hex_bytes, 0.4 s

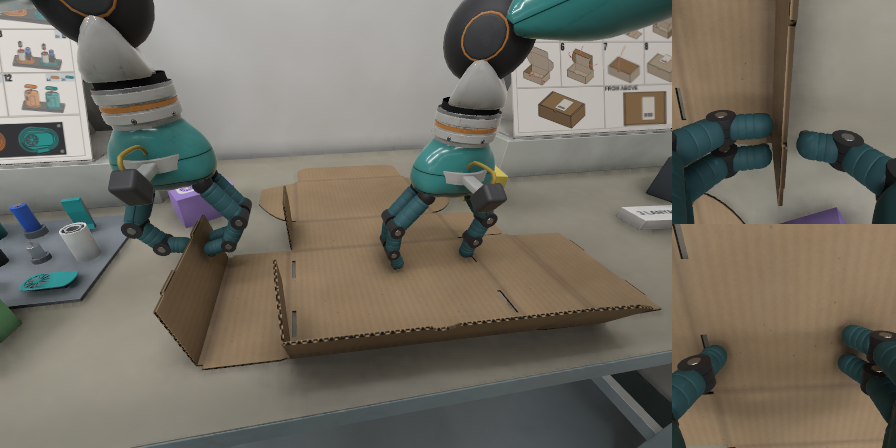R 125 234 296, -2 100 1, -99 -2 -15, 82, tips 0 -51 145, 12 49 146, -12 48 146. L -153 208 261, 7 100 2, -99 7 -13, 15, tips 0 17 127, 12 -15 129, -12 -15 129. Base. Head 0 33. Camera 252, 0 55 84, 100 0 0

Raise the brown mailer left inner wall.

8008008008008008007748008008008008008008008187FE8028008088117FB809E7280082A84A8007E18408007E1840800800800800800
